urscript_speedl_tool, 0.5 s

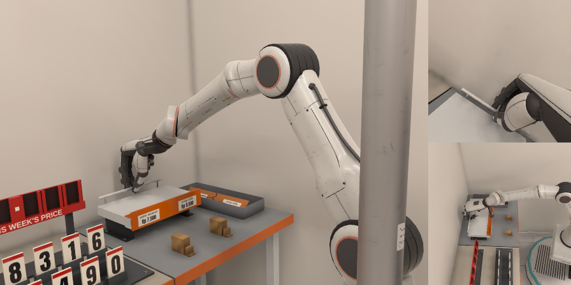R -265 369 1234, -21 96 19, -71 -28 65, 2, tips 21 55 176, 34 78 178, 9 79 177, -14 58 85, -30 58 77. Camera 474, -1 19 98, 100 4 0

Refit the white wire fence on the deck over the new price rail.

speedl(in_tool([0.001, 0.019, -0.065, -0.01, 0.00, 0.00]), a=5)
rq_move(255)
set_thumb([0.000, 0.000, 0.000])
set_index([-0.002, 0.000, -0.002])
set_middle([0.000, 0.000, 0.000])
set_ring([-0.002, 0.002, -0.007])
set_little([-0.001, 0.003, -0.007])
